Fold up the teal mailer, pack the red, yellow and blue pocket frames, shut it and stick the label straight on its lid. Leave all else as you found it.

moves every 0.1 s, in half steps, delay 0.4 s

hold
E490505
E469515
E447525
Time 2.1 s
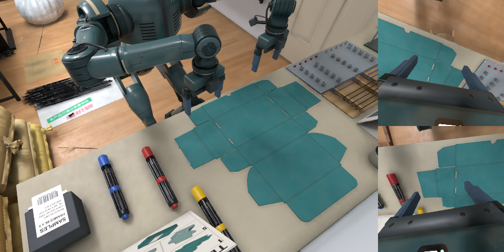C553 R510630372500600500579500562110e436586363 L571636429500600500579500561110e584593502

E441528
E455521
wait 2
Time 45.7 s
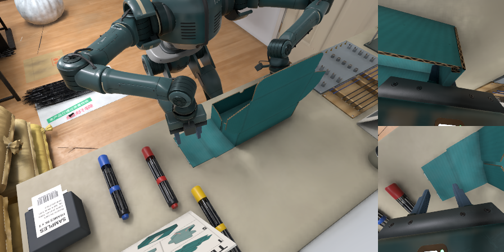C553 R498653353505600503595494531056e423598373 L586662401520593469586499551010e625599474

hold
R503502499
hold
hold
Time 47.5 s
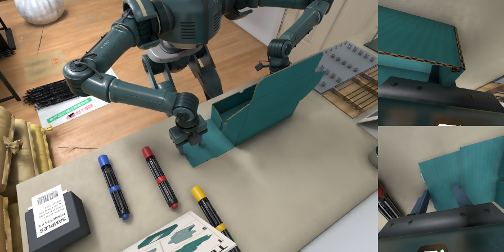C553 R500665353504600503586495551057e425602372 L586662401520593469586499551010e625599474

R533458519502498497490
R537464521
R535474520502498497478
R508496502503498495500
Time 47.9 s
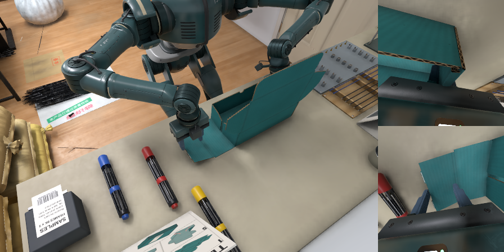C553 R501657354504600503586495551057e426600371 L587662401520593469586499551010e625599474

R473514483507498492483
R447518468509500489500
R437510462507500488488
R439514461506500490500
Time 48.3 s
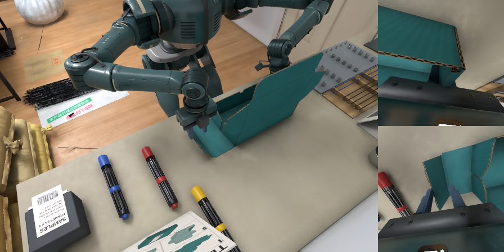C553 R506648357504600502586495551036e430596370 L587662401520593469586499551010e625599474

R450522470505500491500
R470516481503500495500
R491506492
hold
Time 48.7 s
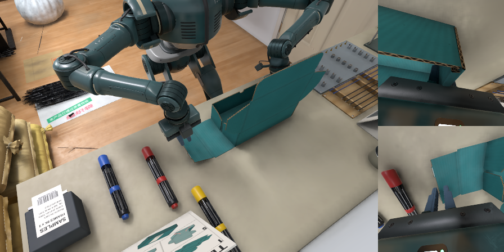C553 R494651350512599507585486551014e420599374 L587662401520593469586499551010e625599474

hold
R508544502
R517572507500500500504e508516493
R529532514504500497500e513502493 Le500510500
R543466522504500493510
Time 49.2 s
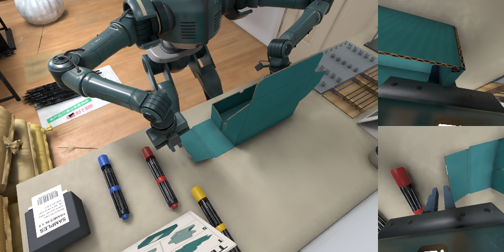C553 R489654347515598509584482551014e414601377 L587662401520593469586499551010e625599474

R555434529507500488500
R566436537511500485517
R557440530511500485500
R551448527509500484519
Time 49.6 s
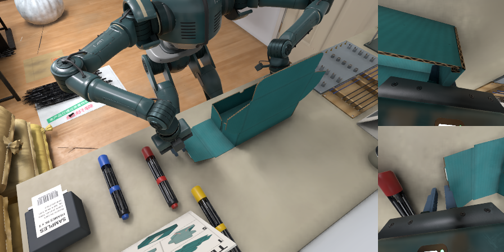C553 R492662348516598510584481550017e416603376 L587662401520593469586499551010e625599474

R555460529508500486500
R560470532507500488520
R564486534506500490500
R564502534507500492514e533498486
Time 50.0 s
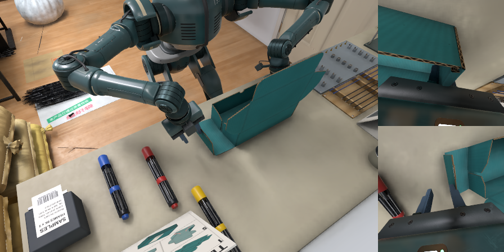C553 R503647355525595516582470549041e419600374 L587662401520593469586499551010e625599474

R565518535506500494500e537498487
R562530533502500497486
R551530529499500502500
R543522522496500507478
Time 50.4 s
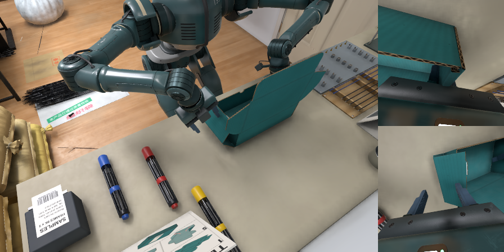C553 R515640362534592520579460547070e425599372 L587662401520593469586499551010e625599474

R532518516493500512500
R522516510490500517494
R514522503480502519500
R506532497470504520493
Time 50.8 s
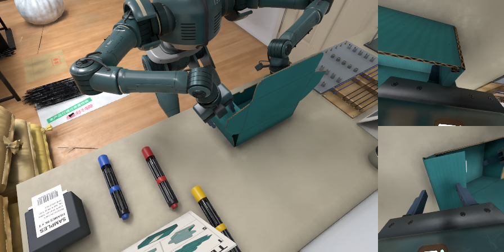C553 R528644370537590522578457546066e433599369 L587662401520593469586499551010e625599474

R500538491467506518500
R500544491465504513485
R495542488465502510500
R496542486466502504490
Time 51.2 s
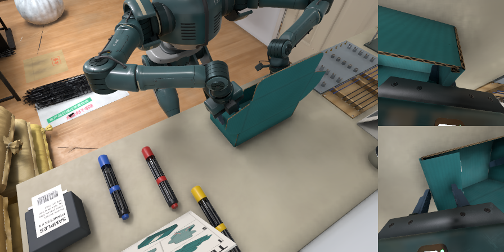C553 R533647373528595516581468548051e443596368 L587662401520593469586499551010e625599474

R494538485470502497490
R490538485475500495487
R492542486487500499500
R491546488494500506494
